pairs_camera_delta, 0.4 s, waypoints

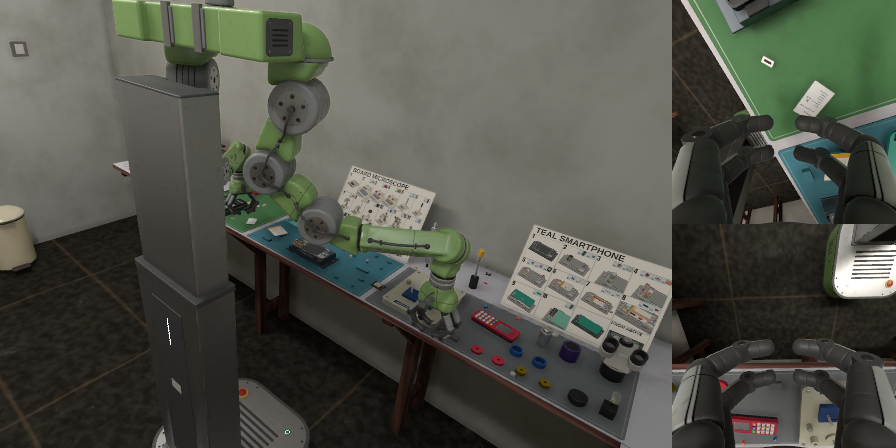R 244 276 1072, -7 89 45, -77 -34 54, 18, tips 18 -17 131, 18 17 131, -18 17 130, -18 -17 130. L -384 -43 1709, -3 93 37, 89 -15 43, 20, tips 19 18 131, 18 -18 131, -18 -18 131, -18 19 131. Base. Camera 807, 7 -89 -45

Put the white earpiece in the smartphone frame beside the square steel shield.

R: position x=-1 y=-1 z=+0 thumb thumb_x=+0 thumb_y=+0 thumb_z=+0 index index_x=+0 index_y=+0 index_z=+0 middle middle_x=+0 middle_y=+0 middle_z=+0 ring ring_x=+0 ring_y=+0 ring_z=+0 | L: position x=-48 y=+3 z=+36 rotation rx=-1.4 ry=+13.5 rz=+6.5 thumb thumb_x=+0 thumb_y=+0 thumb_z=+0 index index_x=+0 index_y=+0 index_z=+1 middle middle_x=+0 middle_y=+0 middle_z=+0 ring ring_x=+0 ring_y=+0 ring_z=+0 | base forward=+0 left=+0 turn_left=+0.0
